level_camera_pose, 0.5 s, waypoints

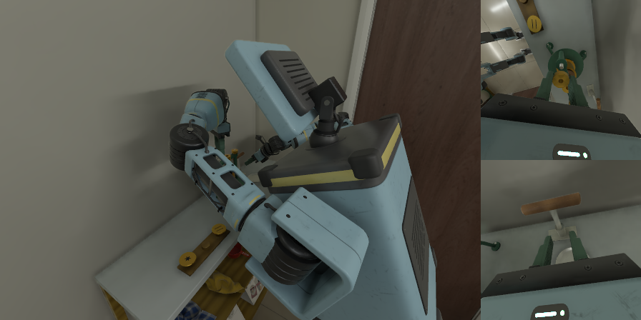R 32 528 1096, -68 64 37, 49 0 87, 33. L -92 337 807, 0 100 0, -45 0 89, 30. Base. Camera 636, -1 43 90, 100 3 0
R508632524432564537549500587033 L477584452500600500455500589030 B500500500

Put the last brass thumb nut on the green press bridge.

L475588451500600500455500589023
